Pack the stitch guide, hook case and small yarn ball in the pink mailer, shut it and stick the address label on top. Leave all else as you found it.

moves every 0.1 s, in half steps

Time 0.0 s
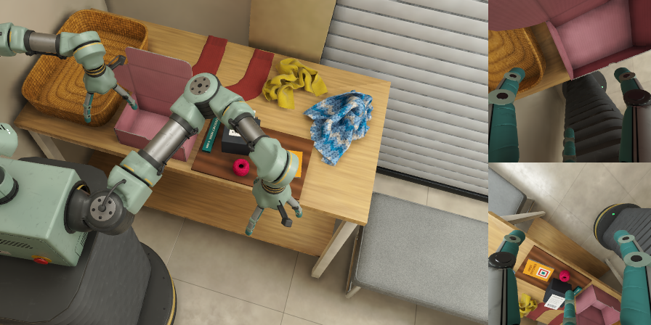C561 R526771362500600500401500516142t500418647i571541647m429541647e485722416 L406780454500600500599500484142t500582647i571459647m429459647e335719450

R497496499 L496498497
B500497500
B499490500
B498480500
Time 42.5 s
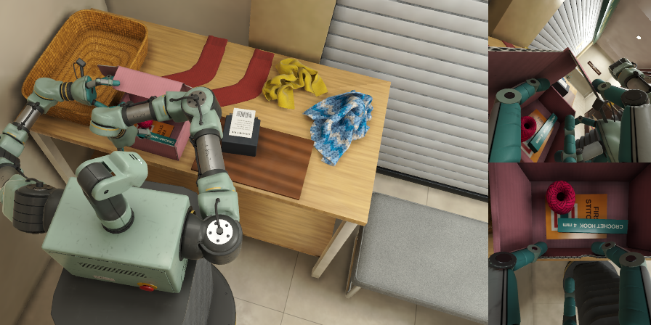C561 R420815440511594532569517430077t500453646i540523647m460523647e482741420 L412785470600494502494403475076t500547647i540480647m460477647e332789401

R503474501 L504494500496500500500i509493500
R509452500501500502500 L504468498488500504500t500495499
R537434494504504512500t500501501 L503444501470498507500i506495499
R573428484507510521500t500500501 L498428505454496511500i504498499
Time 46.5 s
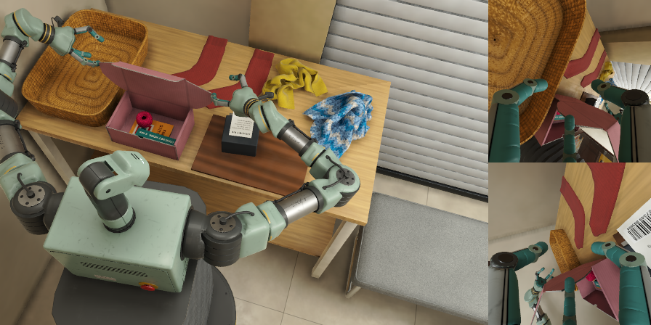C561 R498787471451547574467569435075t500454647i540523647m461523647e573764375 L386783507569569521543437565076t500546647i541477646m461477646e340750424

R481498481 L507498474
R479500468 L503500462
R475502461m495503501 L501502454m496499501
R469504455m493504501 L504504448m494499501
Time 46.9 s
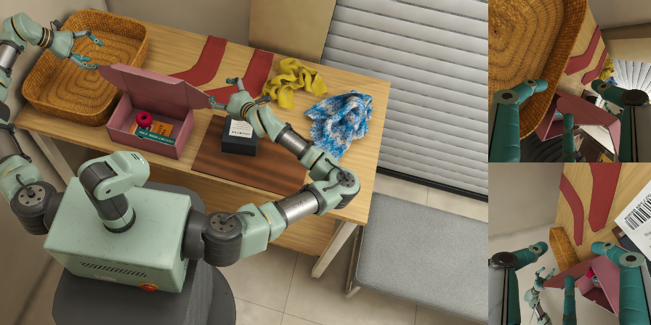C561 R495787467451546574467569435072t500454647i540523647m466520646e573765374 L386783502569569521543437565073t500546647i541477646m466477646e335751421

R463506456500498500500m491505501 L508504443m491499501
R455506463500488500500m489506501 L517504443499508498500m489499502
R448506475500474500500m488507501e491492518 L528504447499516498500m487499502
R440504489500460500500m489506501e489474531 L541502453499524498500m488499502
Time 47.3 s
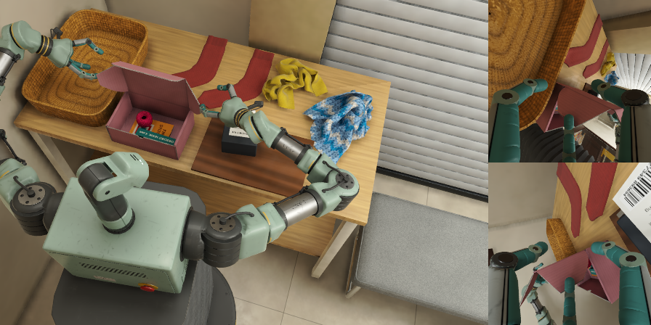C561 R488788461445546569473569432077t500454647i540523647m459524647e573766373 L388784494570569518546437563077t500546647i541477646m460476647e329753415

R438500499500452500500m492504501 L550500458500530500500m491500500
R438498508500448500500 L555496464500532500500
R441496513500448500500m497501500 L558494469500534500500
R443494521503448501500m499500500 L558496476500532500500m497501500
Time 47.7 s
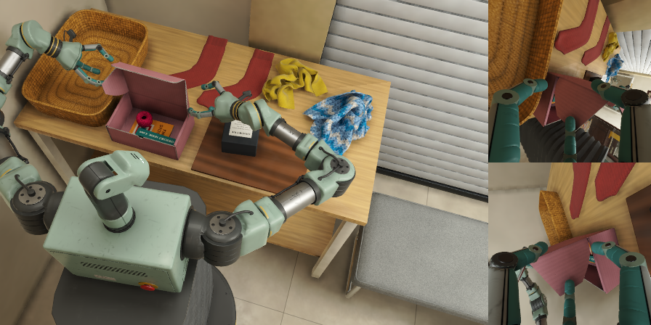C561 R478789462428547551493568427080t500454647i540523647m455526647e570760381 L396784488572569505557437553079t500546647i541477646m456476647e331753417

R445494525501450502500m500499500 L555496484500530500500m498501500
R447492524501452502500m501499500 L551496489500528500500m500501500
R451492519501456502500m502498500 L545496492502526499500m501502500
R457494514504462503500m503498500 L536498492502524499500
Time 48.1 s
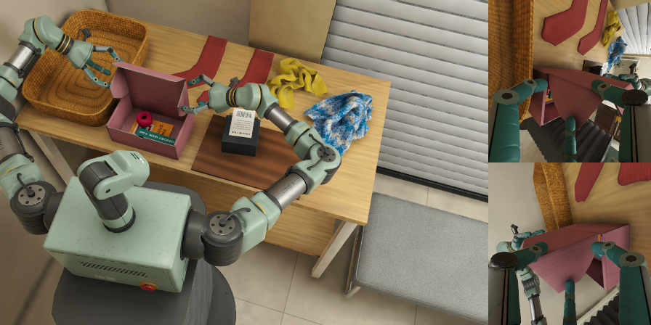C561 R470788465418547533510568427079t500454647i540523647m456526647e562762390 L403784486572569495564437545079t500546647i541477646m456476647e338751422

R466494509504468503500m503497500 L529498491502520499500m502502500
R478496505503478501500 L520496491m502502500
Rm502497500 Lm503502500
R495496498
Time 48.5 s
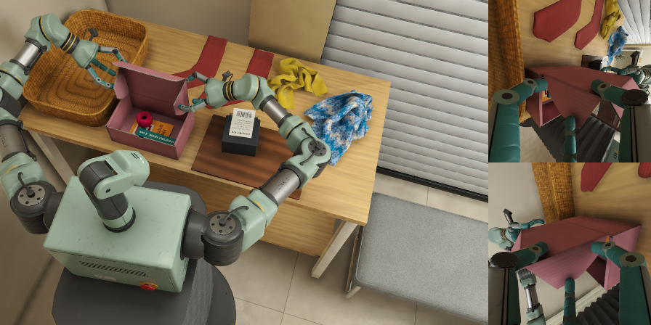C561 R466788467414546521520569431077t500454647i540523647m460524647e556763396 L407784485572569489567437539078t500546647i541477646m458477647e341751425

Rm501498499 L503498496m503501500
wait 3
Rm500498500
L503498496
Rm500498501
hold
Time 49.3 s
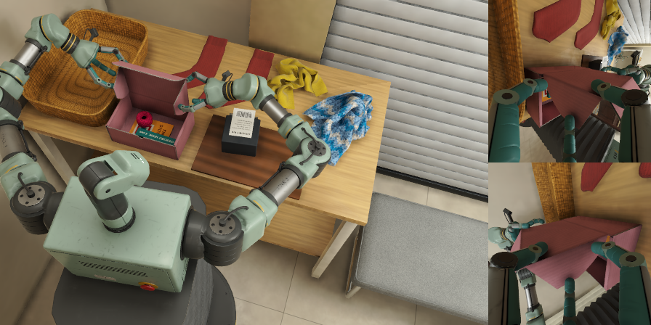C561 R466788467414546521520569431076t500454647i540523647m460523646e556763396 L407784485572569489567437539076t500546647i541477646m460477647e342751425

hold
hold
R497500495504502500500 L498500492504500498500
R494502489508502498500 L495502487510500497500
R492506481513500495500 L493506479515500494500
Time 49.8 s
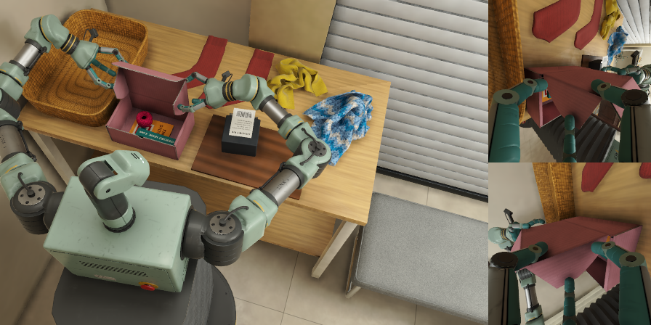C561 R465788466414546521520570431076t500454647i540523647m460523647e557763395 L407784485572569489567436538076t500546647i541477646m460477647e340752424

R491508475520500494500m500499500 L492510472520500494500m500501500
R492512472525500491500 L492514468526500493500
R492516472531500490500 L491516466531500490500
R492522472537500489500 L491520466536498487500m499501500
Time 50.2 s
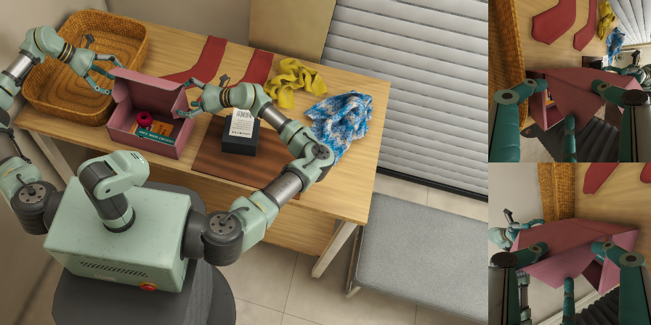C561 R464790463416547527524577441076t500454647i540523647m460522647e559764393 L405786481574567498564429529076t500546647i541477646m461477647e332756418

R492524472541500487500m500501500 L491524466539498488500
R492526472541500487500 L491528466541500487500
R493526474541500487500 L492530468543500486500
R494526476542500489500 L493530470543500486500m498500500
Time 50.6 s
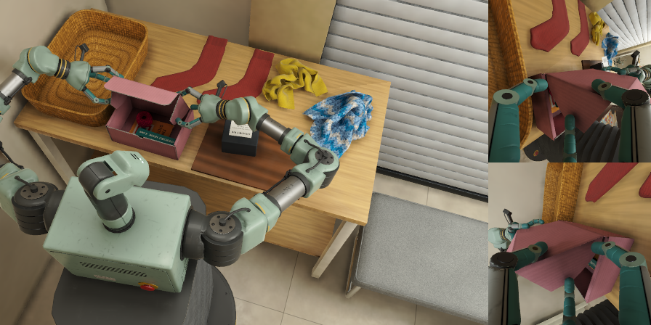C561 R463794460419546536529585457077t500453647i540523647m460523647e562766389 L404790477578561511560421515076t500547647i541477646m461478646e323762407

R492526477542500489500 L494530472543500486500
R493524479542500489500 L495528473539500488500
R493520479539500488500 L495524473533500489500m498499500
R499516480536500490500 L495522473523500492500
